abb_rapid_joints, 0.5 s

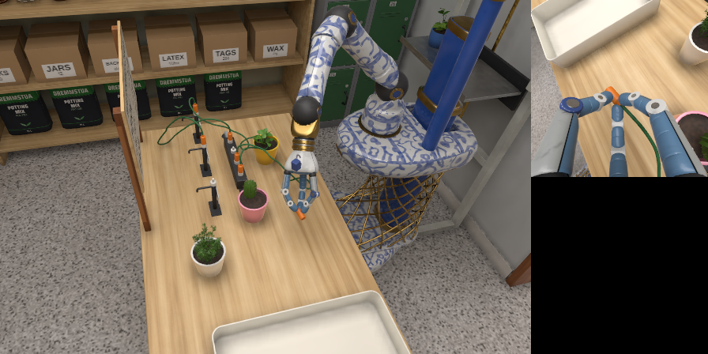R joints 8 41 57 95 -21 27 109, 527 403 143, 21 61 -76, 52 -73 -44, 10, tips 0 -20 147, 9 2 145, -10 2 146. Torso joints 494. Base. Camera 826 1039 953, -21 -67 -71, -97 26 5
MoveAbsJ [8.0,41.4,57.3,94.7,-20.7,26.7,108.9], vmax, fine, tool0;
g_MoveTo 10.3;
Set_thumb [0.0,-19.5,146.7];
Set_index [9.3,1.9,145.4];
Set_middle [-10.2,2.3,146.0];
Set_torso [493.8];
Set_base [0.0,0.0,0.0];

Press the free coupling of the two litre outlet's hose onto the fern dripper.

MoveAbsJ [17.6,34.9,62.6,98.0,-30.6,29.3,85.7], vmax, fine, tool0;
g_MoveTo 0.0;
Set_thumb [0.0,-19.4,146.7];
Set_index [-0.2,-0.4,140.9];
Set_middle [-1.3,1.7,142.3];
Set_base [0.0,0.2,0.0];
